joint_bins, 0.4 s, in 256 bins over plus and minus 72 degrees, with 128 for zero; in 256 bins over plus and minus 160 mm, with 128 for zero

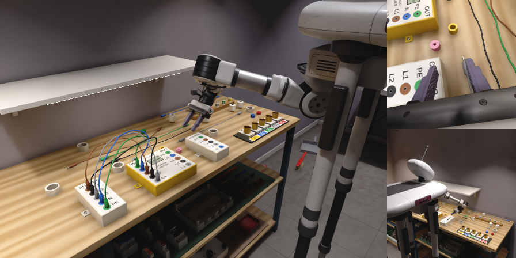R joints -41 106 114 107 105 104 -154, 725 107 80, 3 74 -67, 100 -1 4, 48. Torso joints 676. Base. Camera -97 882 611, 64 -63 -43, -70 -71 0

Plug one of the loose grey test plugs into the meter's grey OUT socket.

144 124 141 112 128 129 130 110 128 128 128 128
